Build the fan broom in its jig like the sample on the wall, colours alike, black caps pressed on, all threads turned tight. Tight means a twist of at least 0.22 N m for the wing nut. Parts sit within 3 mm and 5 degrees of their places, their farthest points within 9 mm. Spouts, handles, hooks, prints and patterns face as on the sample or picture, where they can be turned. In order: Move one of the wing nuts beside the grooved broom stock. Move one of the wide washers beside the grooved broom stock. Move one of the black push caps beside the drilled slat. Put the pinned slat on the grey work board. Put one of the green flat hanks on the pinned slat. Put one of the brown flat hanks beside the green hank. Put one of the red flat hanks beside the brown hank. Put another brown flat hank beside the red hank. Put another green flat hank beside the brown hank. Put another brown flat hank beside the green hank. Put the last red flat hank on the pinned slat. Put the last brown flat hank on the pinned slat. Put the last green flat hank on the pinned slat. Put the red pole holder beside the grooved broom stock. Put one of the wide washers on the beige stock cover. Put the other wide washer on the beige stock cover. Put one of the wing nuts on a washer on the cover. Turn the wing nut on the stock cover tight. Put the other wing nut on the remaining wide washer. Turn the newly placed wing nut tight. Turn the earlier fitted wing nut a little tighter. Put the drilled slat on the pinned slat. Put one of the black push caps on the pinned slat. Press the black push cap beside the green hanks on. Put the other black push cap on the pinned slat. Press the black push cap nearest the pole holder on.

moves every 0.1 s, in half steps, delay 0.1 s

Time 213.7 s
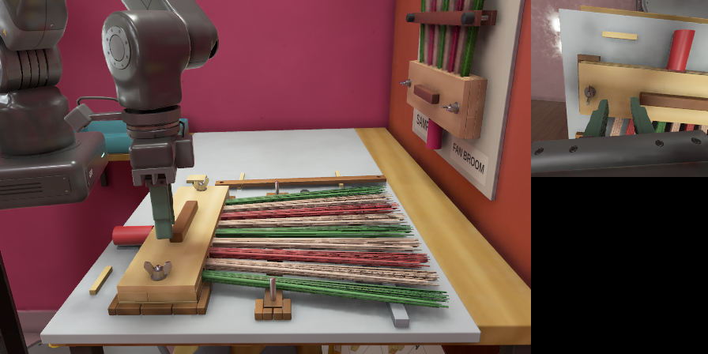C519 R464562384500600499472500596031e433430433

R499500551502416500500
R501498552502416500500
R501498552500418500500
R499498551500418500500
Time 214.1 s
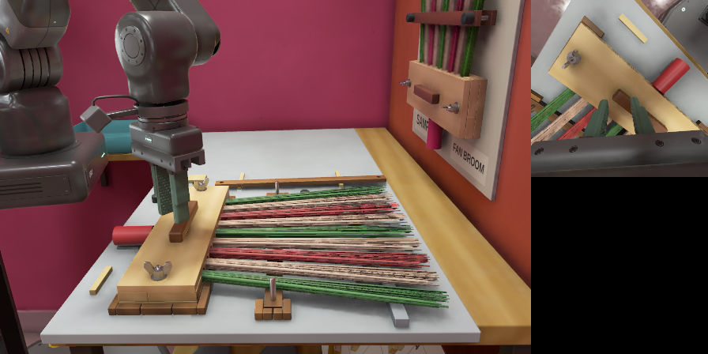C519 R465562395499600500422500562031e433428439

R499498551500418500500
R501500552500418500500
R501500552502416500500
R501498552502416500500
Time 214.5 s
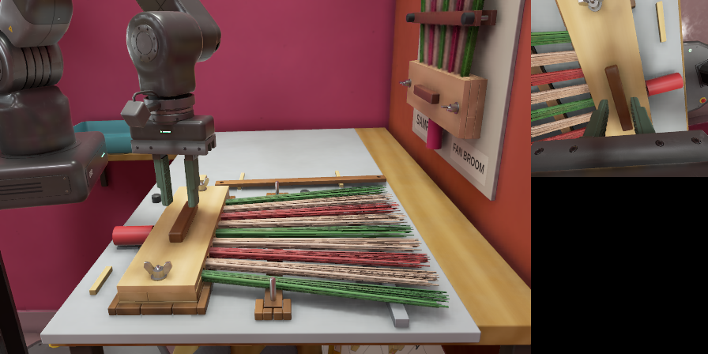C519 R465563406500600499400500506031e433425445

R502498550500418500500
R499498551500418500500
R499500551500416500500
R499500551500416500500
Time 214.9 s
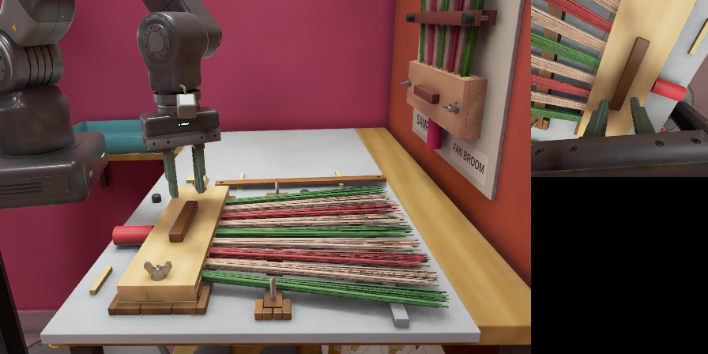C519 R466562417500600499415499447031e434424452

R501498552502418500500
R501498552502418500500
R501498552500418500500
R499500551500418500500
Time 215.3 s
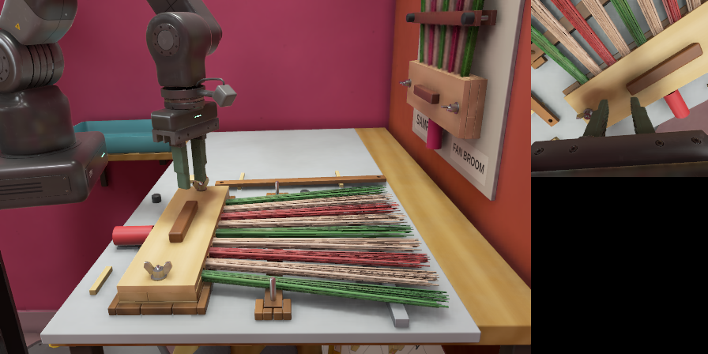C519 R467562428500600500461500408031e434422458

R499502551500418500500
R500506549500422500500
R500514541500432500500
R500524533502446500500
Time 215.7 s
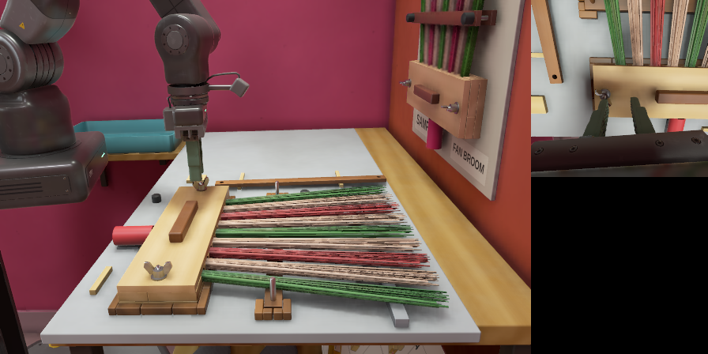C519 R467564438500600499519499402031e436422464

R500530523502464500500
R499530512500480500500
R499518506
R498506501
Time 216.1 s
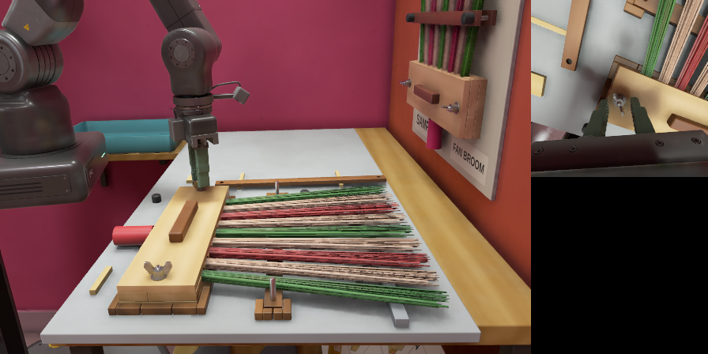C519 R467570442499600500542500409031e441425465

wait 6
R498500500
hold
hold
hold
